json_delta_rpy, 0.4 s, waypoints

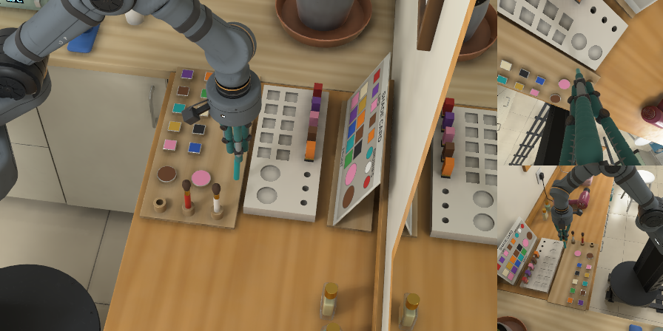R 575 -108 145, 4 -1 -100, 72 -69 4, 16. Base. Camera 237 -1028 1477, 21 54 -82, 94 -35 1

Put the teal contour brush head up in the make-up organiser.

{"arm": {"position": {"x": 117.3, "y": -21.0, "z": -1.5}, "rotation": {"roll": 0.1, "pitch": -0.9, "yaw": 0.1}, "grip": 0.08}, "base": {"forward": -0.1, "left": 0.1, "turn_left": 0.0}}
